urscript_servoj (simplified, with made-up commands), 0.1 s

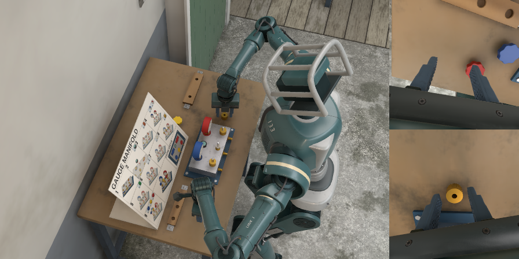R joints 72 53 -92 127 -109 83 -30, 335 -178 29, 0 1 -100, -96 -26 0, 44. L joints 106 77 -124 137 -102 75 -114, 295 285 62, 0 0 -100, 8 -100 0, 56. Torso joints 386. Base. Camera 80 984 1784, 17 -51 -85, -95 -30 -1
right: servoj([1.2585, 0.9187, -1.6106, 2.2200, -1.8941, 1.4536, -0.5150])
right: rq_move(153)
left: servoj([1.8447, 1.3388, -2.1682, 2.3932, -1.7769, 1.3013, -1.9977])
left: rq_move(126)
set_torso([0.386])
set_base([0.000, 0.000, 0.0000])

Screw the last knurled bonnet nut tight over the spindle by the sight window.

right: servoj([1.2423, 0.9153, -1.6205, 2.2099, -1.9159, 1.4390, -0.5163])
set_base([0.000, 0.000, 0.0003])
